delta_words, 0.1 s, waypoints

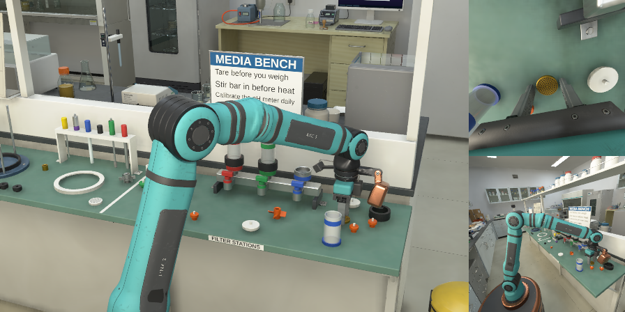R 300 781 1423, -1 100 0, 36 0 93, 50. Camera 796, 0 38 92, 100 1 0

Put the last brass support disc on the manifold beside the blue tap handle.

R tipaway 0 close 15
